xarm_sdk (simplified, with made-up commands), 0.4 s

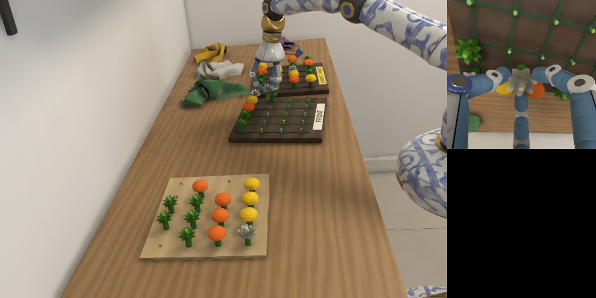R 536 -457 108, 15 2 -99, 43 90 9, 30, tips 0 -23 146, 20 11 146, -20 11 146. Base. Camera 469 1045 663, 14 -88 -45, -99 -10 -11
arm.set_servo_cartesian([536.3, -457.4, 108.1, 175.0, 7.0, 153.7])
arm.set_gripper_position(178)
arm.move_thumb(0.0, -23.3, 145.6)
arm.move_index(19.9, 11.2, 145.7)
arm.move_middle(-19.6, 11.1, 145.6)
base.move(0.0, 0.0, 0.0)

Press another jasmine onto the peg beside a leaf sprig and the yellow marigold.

arm.set_servo_cartesian([533.1, -478.1, 86.8, 175.2, 7.4, 153.6])
arm.set_gripper_position(89)
arm.move_thumb(0.0, -5.6, 137.4)
arm.move_index(-1.9, -1.0, 132.9)
arm.move_middle(3.5, -1.6, 132.4)
base.move(0.1, 0.2, 0.0)
